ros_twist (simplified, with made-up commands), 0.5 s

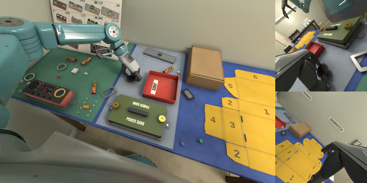R 314 -453 313, 0 0 -100, 100 0 0, 96, tips 15 -12 123, 21 106 124, 4 106 125. L 502 167 15, -3 0 -100, 25 97 -1, 23, tips 16 -20 107, 17 -73 108, 6 -44 69. Base. Head 18 57. Camera 158 22 470, 52 17 -84, 31 -95 0

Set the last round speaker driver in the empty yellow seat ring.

right_twist: {linear: {x: 0.000, y: 0.000, z: 0.000}, angular: {x: 0.00, y: 0.00, z: 0.00}}
right_gripper: {position: 0.096}
right_thumb: {thumb_x: 0.000, thumb_y: 0.000, thumb_z: 0.000}
right_index: {index_x: 0.000, index_y: 0.000, index_z: 0.000}
right_middle: {middle_x: 0.000, middle_y: 0.000, middle_z: 0.000}
left_twist: {linear: {x: -0.001, y: 0.000, z: 0.022}, angular: {x: 0.00, y: 0.00, z: 0.00}}
left_gripper: {position: 0.008}
left_thumb: {thumb_x: 0.002, thumb_y: -0.006, thumb_z: 0.000}
left_index: {index_x: 0.002, index_y: 0.007, index_z: -0.003}
left_middle: {middle_x: 0.000, middle_y: -0.002, middle_z: -0.004}
cmd_vel: {linear: {x: 0.000, y: 0.000}, angular: {z: 0.000}}
head: {pan: 0.00, tilt: 0.00}
